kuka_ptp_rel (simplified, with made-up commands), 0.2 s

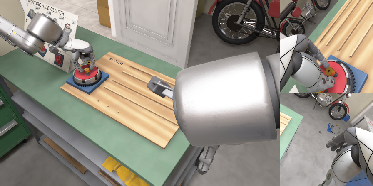R joints 81 93 -57 115 -93 75 -135, 535 -317 305, 0 0 -100, 100 0 0, 104, tips 9 -10 133, 25 112 135, 7 113 135, -11 113 131. L joints 76 87 -96 132 43 -46 73, 569 304 93, -2 0 -100, -98 21 2, 11, tips 15 -31 134, 17 -71 135, 7 -46 75, -11 -45 65. Torso joints 587. Camera 283 -391 659, 45 55 -71, 76 -65 -2

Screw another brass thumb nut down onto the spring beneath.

R: PTP_REL {A1 0.10, A2 -0.03, A3 0.04, A4 -0.06, A5 0.06, A6 0.12, A7 -0.03}
L: PTP_REL {A1 0.88, A2 -4.85, A3 0.62, A4 2.36, A5 -1.52, A6 -19.20, A7 23.55}
L: GRIP(11.4)
L: SET_middle({middle_x 0.0, middle_y -0.9, middle_z 3.0})
L: SET_ring({ring_x 0.0, ring_y 1.3, ring_z 2.8})
SET_torso({t1 -0.8})
